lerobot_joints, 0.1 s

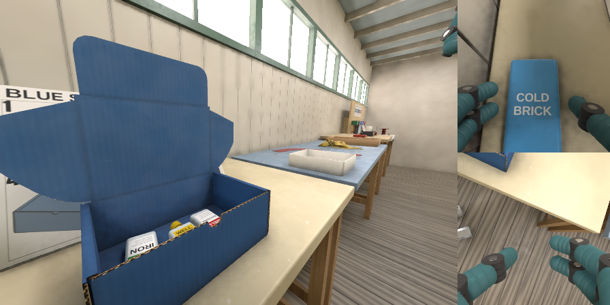R joints 80 93 -16 129 -70 94 -100, 400 -245 1085, 32 22 -92, 92 -31 25, 32, tips 0 -25 145, 12 24 147, -12 24 147. L joints 57 67 -19 62 -88 65 -143, 654 454 827, 49 -36 -79, -69 -72 -10, 70, tips 0 44 145, 12 -44 147, -12 -44 147. Torso joints 411. Base. Camera 192 9 997, 98 9 -17, 9 -100 0
{"right_j1.pos": 80.4, "right_j2.pos": 93.3, "right_j3.pos": -15.5, "right_j4.pos": 128.5, "right_j5.pos": -69.6, "right_j6.pos": 94.0, "right_j7.pos": -100.0, "right_grip.pos": 25, "right_thumb_x.pos": 0.0, "right_thumb_y.pos": -25.0, "right_thumb_z.pos": 145.4, "right_index_x.pos": 11.5, "right_index_y.pos": 23.9, "right_index_z.pos": 146.6, "right_middle_x.pos": -11.5, "right_middle_y.pos": 23.8, "right_middle_z.pos": 146.5, "left_j1.pos": 57.0, "left_j2.pos": 66.8, "left_j3.pos": -19.0, "left_j4.pos": 61.7, "left_j5.pos": -88.2, "left_j6.pos": 64.9, "left_j7.pos": -143.2, "left_grip.pos": 56, "left_thumb_x.pos": 0.0, "left_thumb_y.pos": 43.9, "left_thumb_z.pos": 145.4, "left_index_x.pos": 11.5, "left_index_y.pos": -43.6, "left_index_z.pos": 146.6, "left_middle_x.pos": -11.5, "left_middle_y.pos": -43.7, "left_middle_z.pos": 146.6, "t1.pos": 410.9, "forward.pos": 0.0, "left.pos": 0.0, "turn_left.pos": 0.0}

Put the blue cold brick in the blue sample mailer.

{"right_j1.pos": 80.4, "right_j2.pos": 93.3, "right_j3.pos": -15.5, "right_j4.pos": 128.5, "right_j5.pos": -69.6, "right_j6.pos": 93.9, "right_j7.pos": -100.0, "right_grip.pos": 26, "right_thumb_x.pos": 0.0, "right_thumb_y.pos": -25.3, "right_thumb_z.pos": 145.1, "right_index_x.pos": 11.5, "right_index_y.pos": 24.4, "right_index_z.pos": 146.3, "right_middle_x.pos": -11.5, "right_middle_y.pos": 24.6, "right_middle_z.pos": 146.2, "left_j1.pos": 57.2, "left_j2.pos": 66.0, "left_j3.pos": -19.4, "left_j4.pos": 61.1, "left_j5.pos": -88.6, "left_j6.pos": 64.2, "left_j7.pos": -143.5, "left_grip.pos": 54, "left_thumb_x.pos": 0.0, "left_thumb_y.pos": 42.9, "left_thumb_z.pos": 145.4, "left_index_x.pos": 11.5, "left_index_y.pos": -41.8, "left_index_z.pos": 146.6, "left_middle_x.pos": -11.5, "left_middle_y.pos": -41.9, "left_middle_z.pos": 146.6, "t1.pos": 411.0, "forward.pos": 0.0, "left.pos": -0.3, "turn_left.pos": 0.0}
